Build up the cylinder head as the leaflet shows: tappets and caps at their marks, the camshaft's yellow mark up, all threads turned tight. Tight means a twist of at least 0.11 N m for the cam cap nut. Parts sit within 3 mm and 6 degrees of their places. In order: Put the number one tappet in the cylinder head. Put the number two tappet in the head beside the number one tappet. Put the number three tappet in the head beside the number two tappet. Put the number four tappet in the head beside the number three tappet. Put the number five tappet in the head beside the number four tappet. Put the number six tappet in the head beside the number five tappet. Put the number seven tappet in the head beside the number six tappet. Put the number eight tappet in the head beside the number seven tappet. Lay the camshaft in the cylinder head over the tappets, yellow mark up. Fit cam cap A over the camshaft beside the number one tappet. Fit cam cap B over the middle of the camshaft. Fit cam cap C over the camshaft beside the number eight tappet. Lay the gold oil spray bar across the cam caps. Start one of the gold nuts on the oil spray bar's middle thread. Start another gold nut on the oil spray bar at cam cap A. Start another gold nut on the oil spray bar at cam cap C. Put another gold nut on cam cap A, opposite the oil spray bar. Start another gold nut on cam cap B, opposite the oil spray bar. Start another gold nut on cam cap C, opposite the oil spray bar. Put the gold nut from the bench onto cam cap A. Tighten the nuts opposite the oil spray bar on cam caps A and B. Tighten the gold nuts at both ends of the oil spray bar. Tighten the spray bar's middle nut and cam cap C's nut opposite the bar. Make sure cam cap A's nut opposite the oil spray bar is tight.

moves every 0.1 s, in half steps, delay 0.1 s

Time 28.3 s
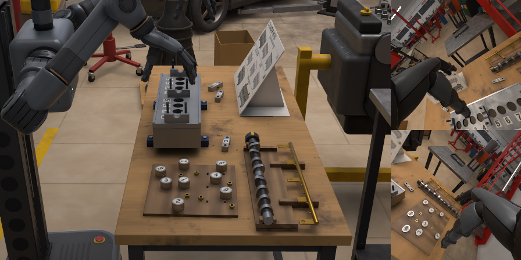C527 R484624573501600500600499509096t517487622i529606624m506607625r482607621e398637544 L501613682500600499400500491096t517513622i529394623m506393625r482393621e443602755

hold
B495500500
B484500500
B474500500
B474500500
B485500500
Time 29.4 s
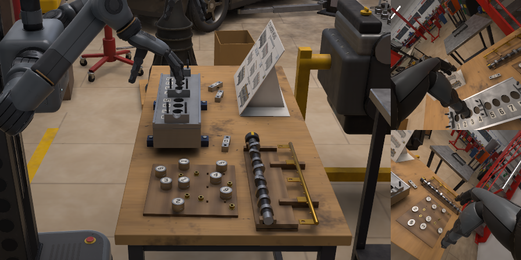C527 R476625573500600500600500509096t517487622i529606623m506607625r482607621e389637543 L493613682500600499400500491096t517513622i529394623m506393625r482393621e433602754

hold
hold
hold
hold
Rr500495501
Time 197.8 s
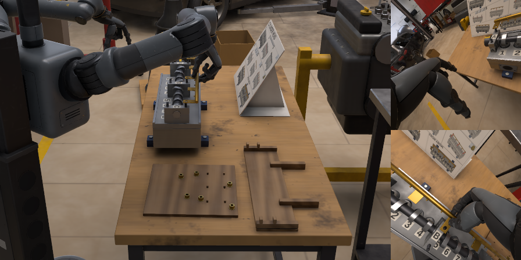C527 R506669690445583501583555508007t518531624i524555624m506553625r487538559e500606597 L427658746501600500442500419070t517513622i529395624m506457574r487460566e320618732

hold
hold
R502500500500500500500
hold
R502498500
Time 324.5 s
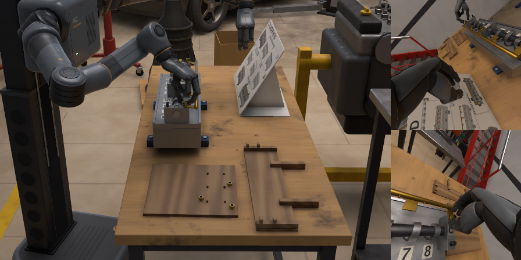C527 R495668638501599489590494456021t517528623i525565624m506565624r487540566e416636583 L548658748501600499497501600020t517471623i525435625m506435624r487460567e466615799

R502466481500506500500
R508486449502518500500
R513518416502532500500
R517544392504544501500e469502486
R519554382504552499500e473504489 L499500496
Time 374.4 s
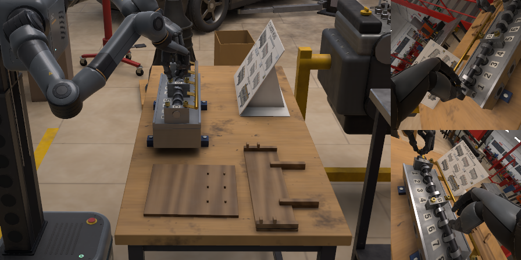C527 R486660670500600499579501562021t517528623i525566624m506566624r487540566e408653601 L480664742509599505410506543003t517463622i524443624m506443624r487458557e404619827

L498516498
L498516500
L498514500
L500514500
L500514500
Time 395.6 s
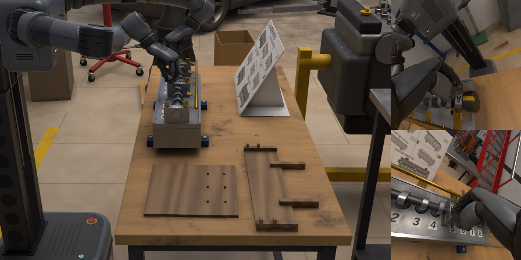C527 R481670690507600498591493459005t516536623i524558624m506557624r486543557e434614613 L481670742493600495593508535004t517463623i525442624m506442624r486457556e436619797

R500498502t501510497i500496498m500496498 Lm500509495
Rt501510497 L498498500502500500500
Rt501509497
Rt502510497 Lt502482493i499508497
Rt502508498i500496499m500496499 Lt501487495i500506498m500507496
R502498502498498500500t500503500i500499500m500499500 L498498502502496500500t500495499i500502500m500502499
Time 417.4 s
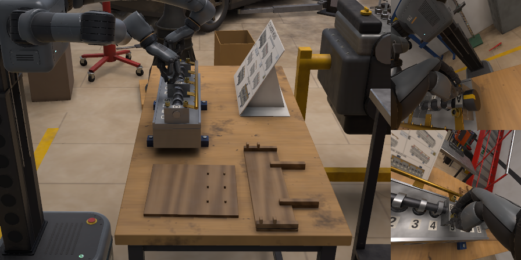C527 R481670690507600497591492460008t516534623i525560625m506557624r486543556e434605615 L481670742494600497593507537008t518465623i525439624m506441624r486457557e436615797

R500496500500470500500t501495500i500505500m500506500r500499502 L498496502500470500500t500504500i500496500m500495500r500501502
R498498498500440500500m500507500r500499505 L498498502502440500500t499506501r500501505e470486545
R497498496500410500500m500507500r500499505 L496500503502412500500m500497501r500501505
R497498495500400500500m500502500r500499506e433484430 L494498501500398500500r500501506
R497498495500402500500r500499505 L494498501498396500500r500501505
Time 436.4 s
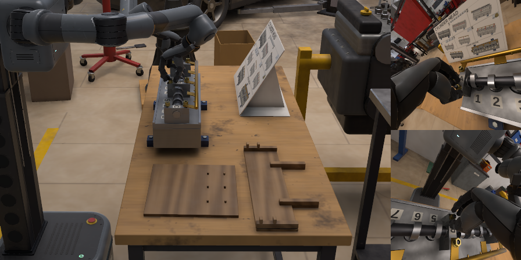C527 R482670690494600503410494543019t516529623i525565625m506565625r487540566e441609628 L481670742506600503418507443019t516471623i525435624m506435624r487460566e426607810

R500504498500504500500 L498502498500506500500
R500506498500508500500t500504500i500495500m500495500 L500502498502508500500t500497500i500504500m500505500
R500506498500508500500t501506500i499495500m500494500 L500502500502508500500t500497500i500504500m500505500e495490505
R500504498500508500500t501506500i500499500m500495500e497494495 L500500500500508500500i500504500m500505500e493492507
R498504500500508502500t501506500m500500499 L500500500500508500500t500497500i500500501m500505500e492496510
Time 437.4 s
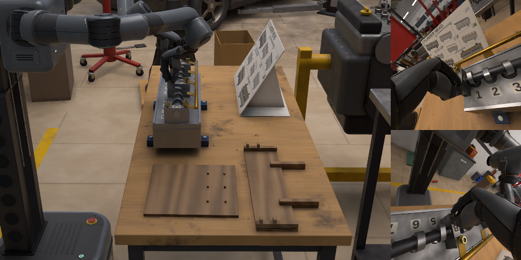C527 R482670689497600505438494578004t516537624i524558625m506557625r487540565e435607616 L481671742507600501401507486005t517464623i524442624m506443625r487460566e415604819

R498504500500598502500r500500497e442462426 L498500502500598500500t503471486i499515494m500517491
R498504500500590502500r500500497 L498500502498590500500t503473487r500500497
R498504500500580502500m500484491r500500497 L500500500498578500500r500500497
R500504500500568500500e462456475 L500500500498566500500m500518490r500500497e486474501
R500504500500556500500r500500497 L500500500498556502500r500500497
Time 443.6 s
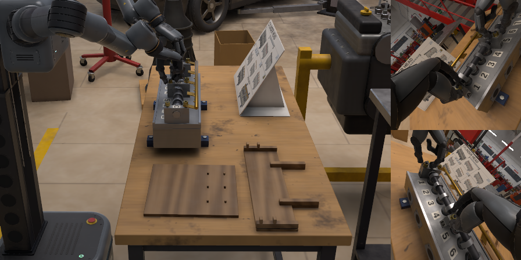C527 R481670690507600504582492556020t517528624i525565625m506565625r487540567e417593599 L481670742507600496410508543020t517471624i525435625m506434625r487459567e404599825

L500500500
hold
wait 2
R498500500 L498500500
L496500501
R498500500
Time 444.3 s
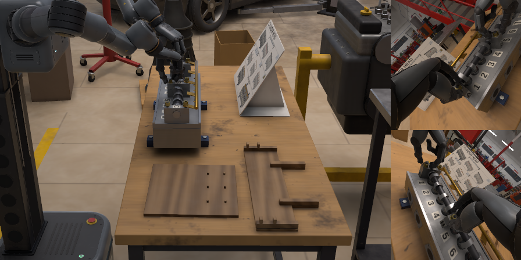C527 R481670690507600504582492556020t517528624i525565625m506565625r487540567e417593599 L480670742507600497410508543020t517471624i525435625m506434625r487459567e403599825

hold
hold
hold
R500502498498502502500t500506500i500495500m500495500 L500502500500502502500t500495500i499506500m500505500
R500502498498506502500 L500504498500504502500
R500502500500508500500t500506500i499494500m500495500 L500504498500506500500t500495500i499506500m500506500
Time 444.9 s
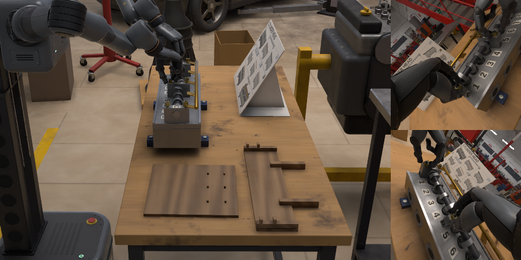C527 R481670689506600503584493554013t517532624i525562625m506561625r487540567e417593599 L480670742506600497411507544013t517468624i525439625m506438625r487459567e404599825

R500500502500506500500t500505500i499494500m500495500 L500502498500508500500t500496500i499506500m500506500
R500500500500506500500t500501500i499494500m500495500 L498500500500508500500t500496500i499506500m500506500
R500500500500510500500i500499500m500495500 L498498500500510500500t500496500i499507499m500500499
R498500500500522500500t501503499i500498499m500499500 L498500502500520500500t500494498i500504498m500505497
R498500500500532500500t502516495i499492497m500495497r500500499e515504513 L498500502500532500500t502483493i499510495m500511494r500500497
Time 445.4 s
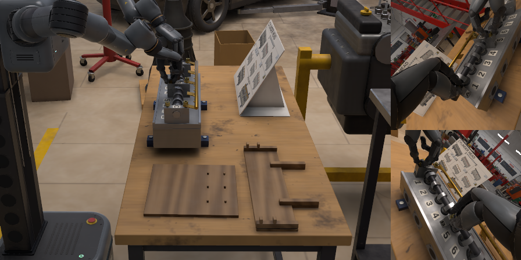C527 R481670690507600503589493544008t516533624i525559625m506556625r487540567e418594600 L480671742506600496416507554005t517464624i524444625m506441625r487459567e403598825

R498500502500538500500t503526490i499485495m500490494r500500497 L498500502500540500500t503472487i499515493m500516492
R498500502500542500500 L499500504500542500500t503471486i499516493m500517492r500500497
R498500502500542500500t504525490i499485494m500489494r500500497 L501498504500540500500i499512495m500518491r500500497
R500500500498538500500t504527488i499484493m500486492r500500497e524496528 L503498504500538500500i500505498m500520489r500500497
R500500500498538500500t505529486i499483492m500484491r500500497 L505500503500538502500t501476489i499509496r500500497
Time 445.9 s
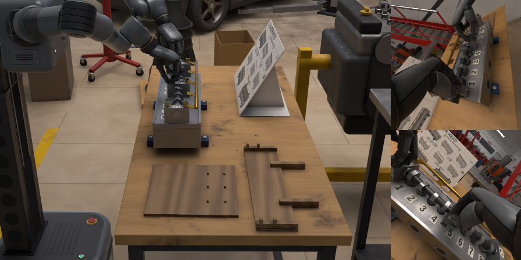C527 R481670690508600501599492509003t515537623i524556625m506558625r487540562e424595605 L480671742505600494442508581000t520459622i524452622m506440626r487459562e404594824

R500500500500540500500t506530486m500483491r500500497 L505500503502540502500m500520489r500500497
R502500500500544502500m500482490r500500497 L505500503502544500500
R502500498498548502500t509530486e529496541 L503502504500548500500t499476489r500499497
R500500498498550500500 L505502505500552500500t501474487m500518491
R499500496498550500500i499486494m500481489r500501498 L505504505500552500500
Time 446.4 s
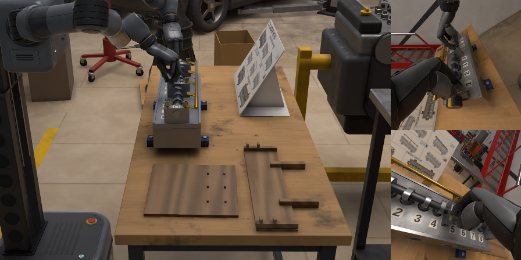C527 R481670691508600498594492467002t512538623i524555624m506559625r487540559e432595616 L479670742502600493480508598000t521457622i524450623m506442625r487459558e410597821

R501500496500552502500 L507504505500552500500i499513494m500518491r500499499
R501500496500552502500t513529486m500480488r500501499e523500544 L507504505502552500500e540518475
R499500494498552502500 L507504503502550500500
R499500494498552502500t515530486i499489495m500479488r500502499 L507506503502550500500t500476488
R497500495500552502500 L507506503502552500500
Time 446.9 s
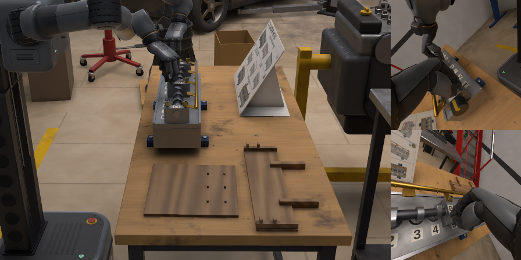C527 R481670691506600495569492428001t509538622i524552623m506560626r487542557e439597628 L480670743499600492528508596000t522457621i524447625m506443625r486458557e420602815

R496500493500554502500t517530486i499490496e513494542 L504506501502552502500e541516463
R496502491499554504500t508527487i499491496m500477487e508476549 L504506499502550502500
R496502491498548502500t502528486m500479489e504468548 L502506502502548500500
R494502491498530502500e500478529 L500506502502530500500
R493502493500512502500e500494510 L500506500502512500500
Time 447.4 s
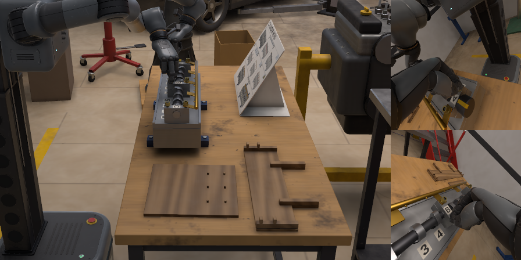C527 R482670691504600493534492406000t517539623i523546621m506561626r486543556e441593639 L481670743495600493564508577000t525455621i524447625m506444625r486458557e429605807

Rt504530485e500500500
L498506500502500500500
L498506502
Rt504523490i500495498m500483492 Lt498478489
R493502493t501508498i500498500m500494498e498494502 L500504500t497486493i499510495m500510494r500500502
R494500493t500499500i500501500m500501500e495482507 L502504500t495503500i500497499m500499498r500502506
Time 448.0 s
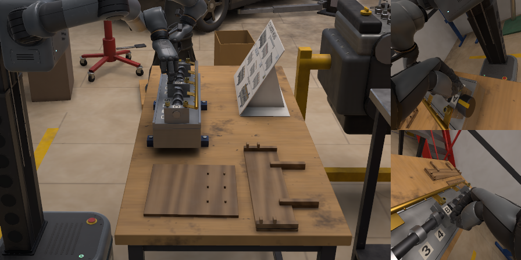C527 R482670691504600494533493406000t515537623i523545621m506561626r486543556e441592640 L481670743495600493565508576000t525455621i524447624m506445624r486458557e429605807

Ri500502500m500501500e495482507 L502502500t493515502i501489500m500491500r500502507
R493498493t501500499i500503500m500502499 Lt493518503i501489501m500490501r500501506
R493496493500498502500t501499499i500504500m500502499e496488501 L500498498502498500500t491518503i501489501m500491501r500500505
R493496493500496502500t501496500i501510502m500504499r500499502 L497496496502496500500t495509501i500495500m500496500
R493496495500494502500t501494500i501516503r500499505 L496494499502492500500t498501500i500499500m500499500
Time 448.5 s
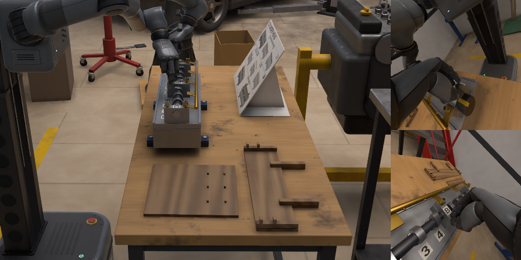C527 R482670691504600494534493406006t515534623i524548620m506565626r486543556e440589641 L481670743495600494564508577023t516474624i525434625m506434624r487459566e429605807

R493498495498490502500i502521504m500501499r500499505 L496496499500490500500m500501500
R493500493500482502500t501497500i502518504m500499499r500499505 L496498499500484500500t501498500
R500500498502470500500i500506502r500499505 L498500498500470500500
R500502500500438500500i500499501r500499505 L498502500502436500500e456480542
R498500500500406500500 L498502502502406500500
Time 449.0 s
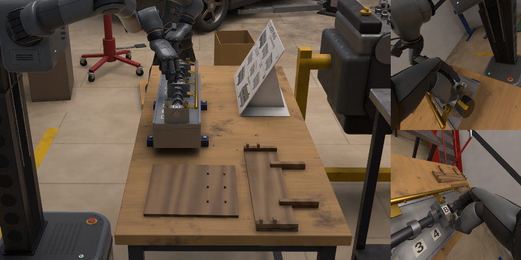C527 R482670690505600494559492420021t517529623i525567625m506566625r487541565e438587635 L481670742497600494539507592021t517472624i525435625m506435624r487459567e423603812

R494498499502398502500 L495498503500400498500
R493498497502406502500 L492496500500406498500e427460542
R497500495502422500500 L495500497500420498500e446462523
R499502496502434500500 L501502496498436498500
R502504500500446500500 L502504498498448500500
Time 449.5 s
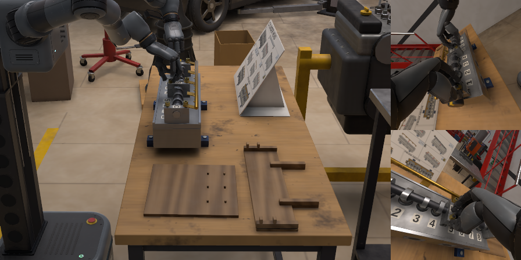C527 R481669690507600499599493487020t517529623i525566625m506566625r487541566e428586614 L481670742503600494461507592021t517472624i525435625m506435624r487459567e407594822

R500504500500458500500 L500502500500458500500
R498502500502474500500 L498500498500474498500
hold
hold
hold
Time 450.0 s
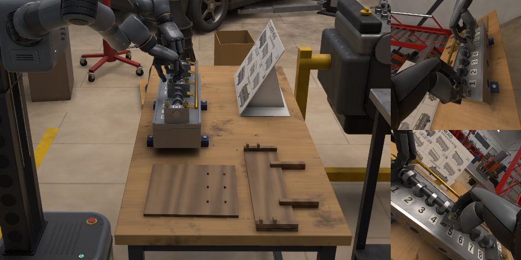C527 R481670690508600500599492508020t517529623i525566625m506566625r487541566e424588609 L480670742505600494443507582021t517472624i525435625m506435624r487459567e404593823

hold
hold
R502502498500504500500t500503501i499494500m500495500 L498502498500504500500t500495500i499505500m500505500
R502504498500508500500 L496504499498506500500
R502504500500508500500t500504500i499493499m500495500 L498502500498508500500t500495500i499506500m500505500
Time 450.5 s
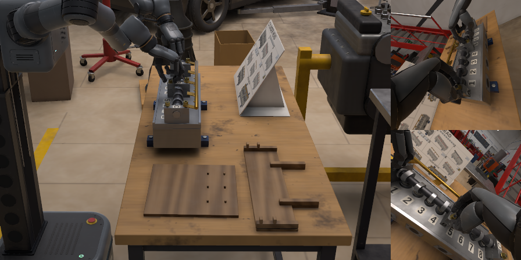C527 R481670690508600500600492505015t517531624i525561625m506562625r487541566e425588609 L480671742504600494445508583014t517469624i525438625m506438625r487459567e404593823

R502502502500506500500t500505500i499493500m500495500 L500500502500508500500t500495500i499506500m500505500
R500500500500508500500t500505500m500495500 L500500500500508500500t500495500i499506500m500499500
R498500500500512500500t501500500i500499500m500495500 L500500500500510500500t500495500i500501500m500499500
R498502500500520500500m500495500 L500500502502520500500t501494498i500504498m500504498
R500502500500532500500t501508498i499493498m500497499e519494531 L500502502502532500500t502484493i499509496m500511495r500500497
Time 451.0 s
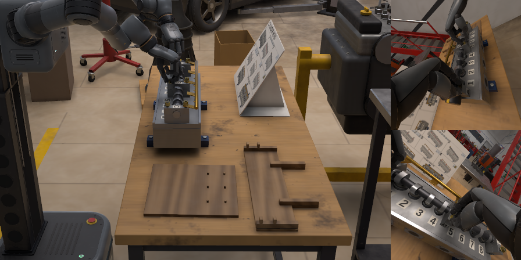C527 R481670690508600500599492494008t517533624i524558625m506556625r487541566e427588612 L480671742504600494455508589007t517464624i524442625m506439625r487459567e406594823

R500502500500544500500t502520494i499486496m500493496r500500498 L502500502500544502500t503479491i499513495m500514494
R498500502498550500500t503530488i498481493m500488493r500500497 L500500502500552502500t502479491r500500497
R500500500498554500500t504530487m500486492 L500500502500554500500t502478491i499513495m500514494r500500497e537516482
R500502500500556500500t505526489i499485493m500487492r500500497 L500498500500554500500t501477490i499514494r500500497
R498500498500556500500t508525490i499487494r500500497e525502550 L498498500500556500500t501474488i499517493m500514494r500500497
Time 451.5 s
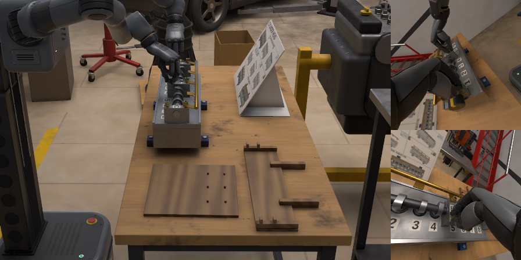C527 R482670691507600497586492449003t512535623i524554625m506557625r487541563e434588624 L481671743500600493500507600002t520462623i524443625m506443624r487459562e414598819

R498500498500554502500i499488495 L498498500500556500500t500473487i499518492m500513493r500500497
R498500498500554502500t511528488i499486494m500485492r500500497 L496498501500556500500t498474487
R498500500500554500500t512531486i499484493m500485491 L496498503500556500500r500499497
R500500502500554500500t513532485i499482492m500486492r500501497e516510546 L502498502500554498500i499515493e541512463
R501500504500556500500 L504500499502554500500t497477489i500504498m500517491
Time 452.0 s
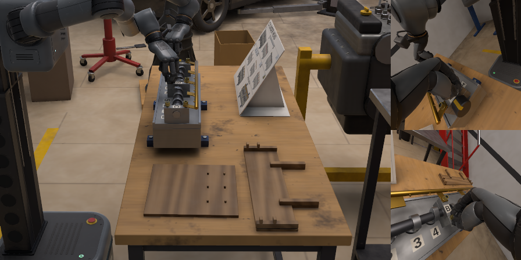C527 R481670690504600494550493414002t510537623i524555625m506555624r487541559e439590636 L480670743497600492549508587000t520458621i524451622m506442624r487459558e425604811

R501500504500556502500t515531486r500501498e508496549 L506506499502556500500t501476488i499508496m500515492r500499499
R500500502500554502500t518531486r500501498e501478555 L508506500502554498500
R500502502500552500500t512530487i498481492m500485492r500501499e495470556 L508506500502552498500t500478489i499509496m500512494
R500502502502552500500e494474552 L508506498502550498500t499480490m500512495
R500502502502550500500e492476551 L507506496502548498500t499479490
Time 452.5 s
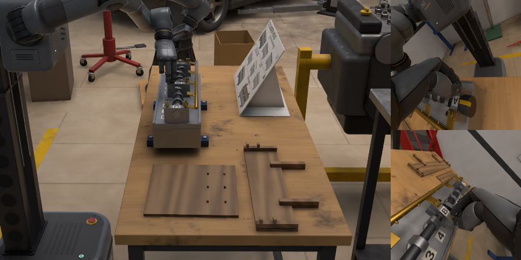C527 R482670690501600492502492400000t505542620i524554625m506556625r486543556e440586650 L480670743493600495585508552000t522457621i524447623m506444623r486458557e434607800

R499502504502544500500e483464565 L509506496502544498500i499512495
R497504505502526500500e484470550 L507506496502526498500t499478489m500512494
R497502507 Lt498478489i499514494m500513494
Rt514517492i499484493m500485492
hold
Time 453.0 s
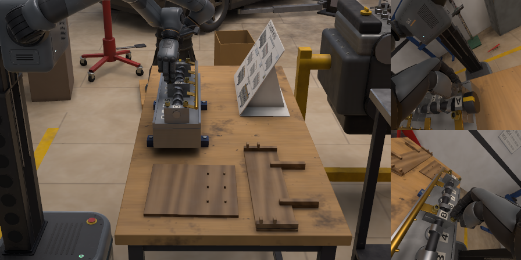C527 R482670690500600493481493402000t505550618i524550624m506554624r486543557e437581659 L480670743492600497594508533000t523456621i524446624m506444623r486458557e437607796

Rt512517492 Lt499479490
R499502504t510510496i499492496m500491495r500499502 L504506499t498487494i499509496m500508496r500500502
R500502502t511492503i501507500m500502498r500499505 L500506500t495503499i500498499m500498499r500502506
Rt509481505i501512501m500510500r500497507 Lt494514502i501490501m500491501r500501506
Rt509477506i501514501m500512501r500498507 Lt494515503i501490501m500490502r500501506
R509504502t507475506i501511500m500507501r500499505 Lt494516503m500492502r500501505
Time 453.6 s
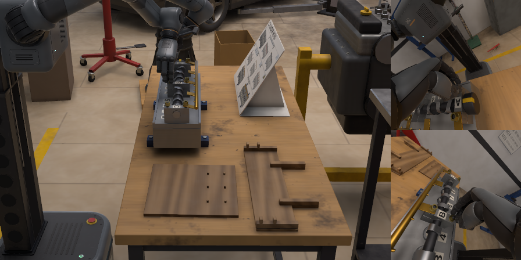C527 R481669690499600493481493402004t511541620i525561625m506563624r487540564e437580658 L479670743493600497594507533011t520465622i525438625m506437624r487459563e437607796

R512508500502494500500t506479504i500505499 L508504498500492500500t495512501
R508498498500460500500t505493502i500501500 L504496499500456500500t498504500m500499500
R498484500500424500500t502502500e478456474 L498486500502416500500t499500500m500501500e456480562
R489472506502408500500t500506499r500500501e470444461 L495476503502398500500t500498500e440468574
R489468508502406498500t499505499 L498468502500394498500t501498500e429462574
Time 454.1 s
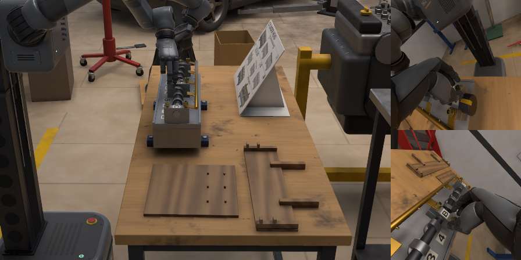C527 R482668691502600494528493404023t518526624i525565625m506565625r487540566e433573653 L480668743495600495566507575022t516473624i525435625m506435625r487460566e429604807

R494474499502406498500 L502472500500392500500t501498500e417462572
R501480487500410500500 L504478497500396500500e418462560
R508488468500418500500 L507486496500404500500e429466543
R512494451502426500500 L512492498498414498500e444470528
R515496442502436500500e462524375 L514496497498426498500
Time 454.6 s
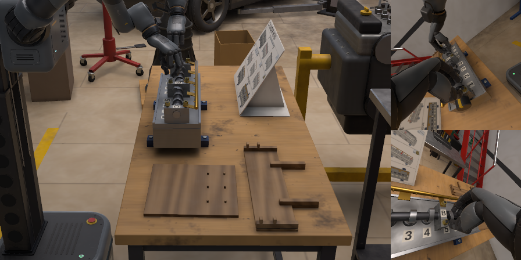C527 R483663685507600497589492455020t517528623i525565625m506565625r487540567e423565631 L482663743501600493480507598020t517471624i525435625m506435625r487460566e410594820

R516498439502446500500e463550369 L516498497500438498500
R518502437502454500500e457560380 L516498497500448498500
R517500441500460500500e452558398 L516498499500452498500
R515498444500462500500e448552417 L514498499500456500500
R515498444500464500500e447544431 L512496498500458500500
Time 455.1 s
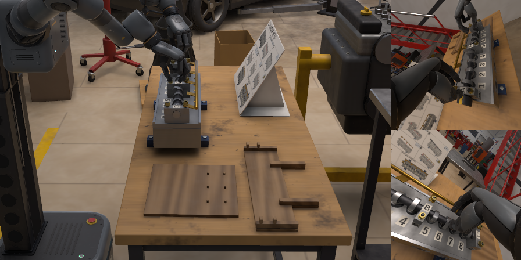C527 R487662669507600500600493497020t517529623i525565625m506565625r487540567e411579601 L487662743504600495436507576019t517471624i525435625m506435625r487460566e406590821

R517498441500462500500e445540442 L514498497500458500500
R518498439500460500500e448530456 L516498497498456498500
R516500439500460500500e452520467 L516498499500454498500
R515498444500462500500e463514477 L516498499500456498500
R513498454500466500500 L514498499500460498500
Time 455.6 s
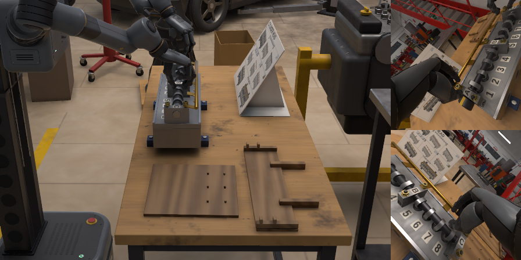C527 R491662653507600502594493533020t517529623i525565625m506565625r487540567e398587590 L491662742507600497411507545019t517471624i525435625m506435625r487460566e408591821

R510498461500470498500 L512498500500466500500
R510498467500474498500e489504494 L510498500500470500500
R508498472500476500500e495504497 L508500498500474500500
R507500474498478500500e500504498 L506500499500476500500
R505500476498476500500e504500501 L506500499500474500500
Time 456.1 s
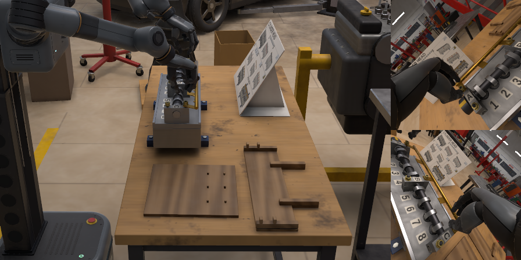C527 R493662644507600504583492555020t517529623i525565625m506565625r487540567e395588589 L493661742507600498402508518019t517471624i525435625m506435625r487460566e412592818

R505500476500474500500 L506500499500470500500
R507498476500470500500 L506500501500466500500
R505502476498462502500 L506500499500458500500
R504504481498454502500 L505504497500450500500
R503510487500444500500 L505510497500438500500
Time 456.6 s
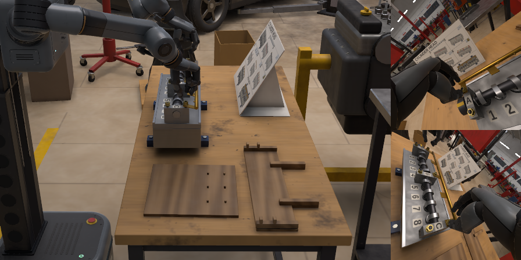C527 R495662638505600505562493578020t517529623i525565625m506565625r487540567e399590589 L495662742508600500402507481019t517471624i525435625m506435625r487460566e420593813

R503516493502432500500 L504518499500426502500e557502441
R502524500502420500500 L504522499502414502500e564504425
R502528500500412500500e582534540 L504526497502402502500e568514414
R504524499500406500500e586544550 L504524497502396500500e561522412
R504518501500412500500e578548553 L502520500502402500500e547522421
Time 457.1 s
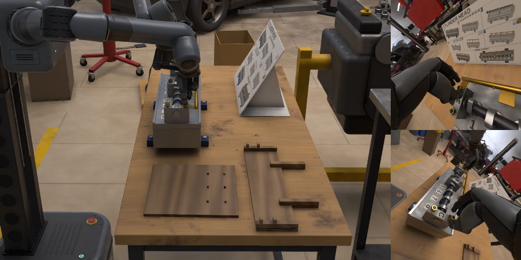C527 R495667637500600508491492599020t517529623i525565625m506565625r487540567e418599597 L496668741504600505449506415019t517471624i525435625m506435625r487460566e436596793

R500512500500446500500 L500510500500440502500e527518452
R498502500498480500500 L498502498500478502500
L494498501
hold
hold
